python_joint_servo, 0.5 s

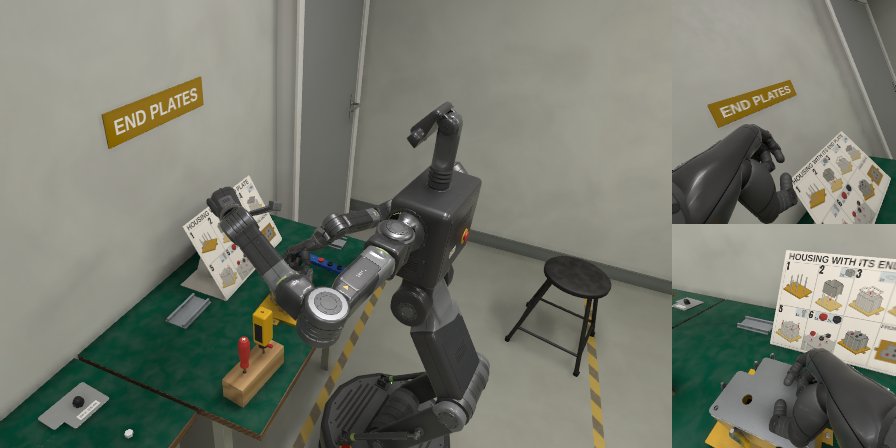R joints 41 15 -71 105 21 -63 81, 386 134 113, -12 52 -84, 98 18 -3, 12, tips 18 28 107, 17 64 108, 6 45 62, -10 43 56, -22 42 51. L joints 97 94 -83 112 127 -30 -17, 449 341 447, 44 -49 -75, -74 27 -61, 7, tips 18 -31 106, 18 -63 108, 6 -44 74, -10 -40 66, -21 -39 60. Torso joints 377. Base. Camera -351 1163 1138, 42 -73 -54, -85 -53 7
right.servo_j([0.722, 0.256, -1.242, 1.835, 0.360, -1.096, 1.416])
right.gripper.move(0.012)
right.move_thumb(0.018, 0.028, 0.107)
right.move_index(0.017, 0.064, 0.108)
right.move_middle(0.006, 0.045, 0.062)
right.move_ring(-0.010, 0.043, 0.056)
right.move_little(-0.022, 0.042, 0.051)
left.servo_j([1.686, 1.641, -1.450, 1.959, 2.210, -0.531, -0.303])
left.gripper.move(0.007)
left.move_thumb(0.018, -0.031, 0.106)
left.move_index(0.018, -0.063, 0.108)
left.move_middle(0.006, -0.044, 0.074)
left.move_ring(-0.010, -0.040, 0.066)
left.move_little(-0.021, -0.039, 0.060)
torso.move(0.377)
base.move(0.000, 0.000, 0.000)

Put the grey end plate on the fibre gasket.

right.servo_j([0.716, 0.256, -1.243, 1.833, 0.358, -1.088, 1.419])
right.gripper.move(0.016)
right.move_thumb(0.018, 0.025, 0.107)
right.move_index(0.017, 0.067, 0.108)
right.move_middle(0.006, 0.044, 0.063)
right.move_little(-0.021, 0.041, 0.051)
left.servo_j([1.686, 1.641, -1.450, 1.959, 2.211, -0.531, -0.304])
left.move_index(0.018, -0.062, 0.108)
